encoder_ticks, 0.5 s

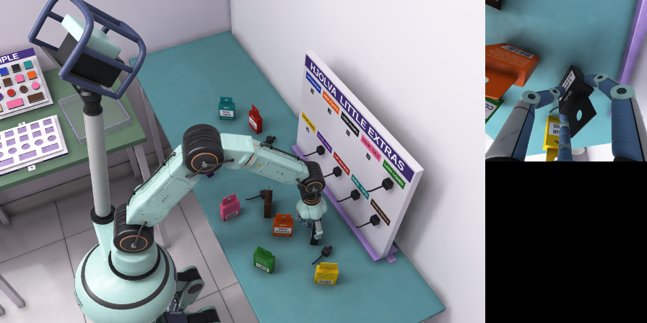R joints 16 23 93 2 48 19, 501 -158 898, 8 -6 -99, 81 -58 10, 46, tips 0 -10 146, 38 18 148, -37 17 148. Torso joints 185. Base. Camera -35 -839 2231, 26 59 -76, 91 -42 -2
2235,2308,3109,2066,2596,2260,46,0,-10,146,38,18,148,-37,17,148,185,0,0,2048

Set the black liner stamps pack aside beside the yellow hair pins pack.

2321,2221,3185,2101,2608,2125,31,0,-10,146,23,15,146,-22,15,145,185,0,0,2048
